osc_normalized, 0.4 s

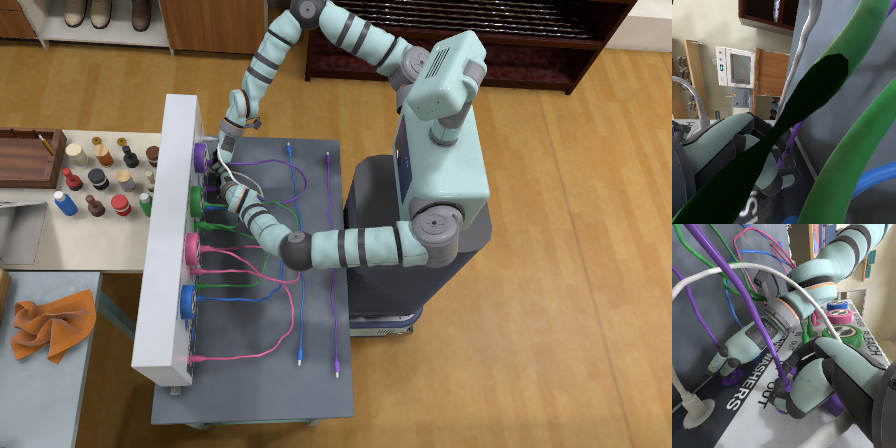R 576 -97 164, 57 0 -82, 0 100 0, 0, tips 16 29 90, 17 45 92, 6 36 57. L 576 -84 49, 58 -9 -81, 1 99 -11, 1, tips 16 -28 90, 16 -46 91, 6 -36 57. Base. Camera 413 654 1382, -13 -42 -90, -99 5 12

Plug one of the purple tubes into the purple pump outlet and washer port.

[0.049, -0.003, -0.007, 0.000, -0.003, 0.000, 0.99, 0.000, 0.000, 0.000, 0.000, 0.000, 0.000, -0.002, 0.000, -0.010, 0.049, 0.007, -0.008, 0.001, -0.004, 0.000, 1.00, 0.002, -0.008, -0.002, 0.000, 0.000, 0.000, 0.000, -0.004, -0.019, -0.002, 0.000, -0.001]
